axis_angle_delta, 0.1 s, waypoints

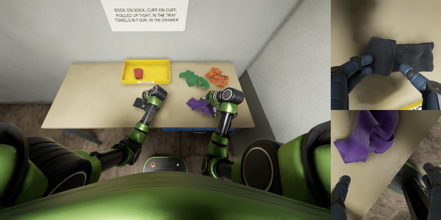R 466 -275 973, 0 0 -100, -79 -61 0, 126, tips 0 -75 145, 12 74 147, -12 74 146. L 539 124 892, 6 11 -99, 46 88 13, 47, tips 0 32 146, 12 -32 147, -12 -32 146. Base. Head 0 63. Camera 96 -1 1674, 45 0 -89, 0 -100 0

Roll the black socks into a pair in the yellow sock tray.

right position: 0.0 0.0 0.0; rotation: -0.86 0.48 -0.15 0.2; thumb: 0.0 0.0 0.0; index: 0.0 0.0 0.0; middle: 0.0 0.0 0.0
left position: -1.2 -2.2 -0.3; rotation: 0.26 -0.15 -0.95 6.0; gripper: 4.7; thumb: 0.0 0.0 0.0; index: 0.0 0.0 0.0; middle: 0.0 0.0 0.0
base: 0.1 0.0 0.0
head: 0.1 0.0
